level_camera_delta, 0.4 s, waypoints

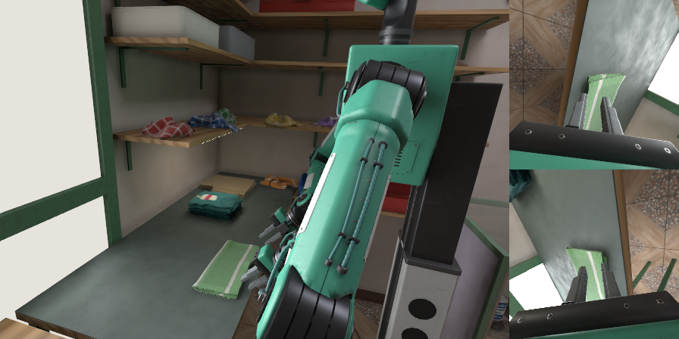R 67 532 924, -70 71 11, 67 70 -24, 23. L 11 529 678, -66 71 24, -71 -70 11, 22. Base. Camera 1387, 1 28 96, 100 -5 0

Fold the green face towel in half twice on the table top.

R474461470484519482508 L462465501481521485508 B500500500
